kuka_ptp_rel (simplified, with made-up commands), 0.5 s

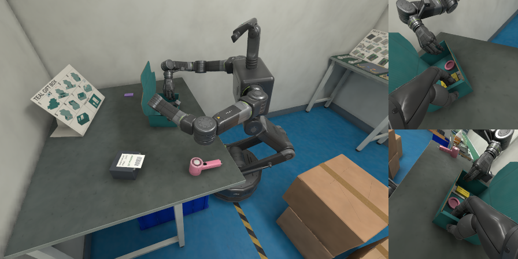R joints 75 36 -56 84 100 -86 -43, 509 -124 860, -13 0 -99, 1 100 0, 5, tips 16 32 124, 22 51 125, 4 52 125, -13 53 121, -27 52 109. L joints 95 41 -87 85 119 -70 -49, 509 124 867, -13 0 -99, -1 100 1, 5, tips 16 -41 123, 23 -60 124, 7 -61 124, -10 -40 59, -21 -40 54. Torso joints 197. Base. Camera 363 966 1569, -1 -73 -68, -100 -1 2

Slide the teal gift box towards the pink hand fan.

R: PTP_REL {A1 -0.01, A2 0.01, A3 0.00, A4 -0.05, A5 0.02, A6 0.00, A7 -0.05}
R: GRIP(0.0)
R: SET_little({little_x 0.3, little_y 1.0, little_z -0.3})
L: GRIP(0.0)
L: SET_ring({ring_x 0.1, ring_y -1.1, ring_z -1.2})
L: SET_little({little_x -0.5, little_y -1.4, little_z -2.3})
SET_base({forward 0.4, left -3.8, turn_left 2.06})
